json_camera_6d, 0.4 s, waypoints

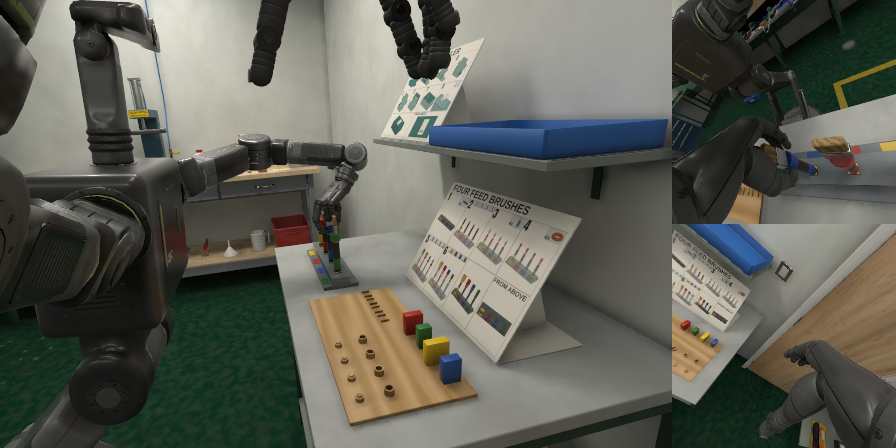R 6 -114 265, 7 96 28, 98 -12 18, 96, tips 15 -12 123, 21 106 124, 4 106 125, -13 107 122, -28 104 102. L -21 8 1104, 6 96 28, 80 -22 56, 32, tips 15 -23 124, 24 -70 125, 6 -70 126, -10 -40 60, -22 -40 54. Base. Camera 462, -7 -96 -28
{"right": {"position": [0.006, -0.114, 0.265], "rotation": [-0.207, -0.259, 0.943, 0.976, -0.120, 0.181], "gripper": 0.096, "thumb": [0.015, -0.012, 0.123], "index": [0.021, 0.106, 0.124], "middle": [0.004, 0.106, 0.125], "ring": [-0.013, 0.107, 0.122], "little": [-0.028, 0.104, 0.102]}, "left": {"position": [-0.021, 0.008, 1.104], "rotation": [-0.595, -0.187, 0.782, 0.801, -0.216, 0.558], "gripper": 0.032, "thumb": [0.015, -0.023, 0.124], "index": [0.024, -0.070, 0.125], "middle": [0.006, -0.070, 0.126], "ring": [-0.010, -0.040, 0.060], "little": [-0.022, -0.040, 0.054]}, "base": [0.000, 0.000, 0.000]}

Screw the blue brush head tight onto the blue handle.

{"right": {"position": [0.006, -0.115, 0.265], "rotation": [-0.207, -0.260, 0.943, 0.976, -0.121, 0.181], "gripper": 0.096, "thumb": [0.015, -0.012, 0.123], "index": [0.021, 0.106, 0.124], "middle": [0.004, 0.106, 0.125], "ring": [-0.013, 0.107, 0.122], "little": [-0.028, 0.104, 0.102]}, "left": {"position": [-0.021, 0.009, 1.104], "rotation": [-0.986, 0.019, 0.164, 0.152, -0.285, 0.946], "gripper": 0.033, "thumb": [0.015, -0.023, 0.124], "index": [0.024, -0.071, 0.125], "middle": [0.006, -0.070, 0.126], "ring": [-0.010, -0.041, 0.063], "little": [-0.021, -0.039, 0.059]}, "base": [0.000, 0.000, 0.000]}
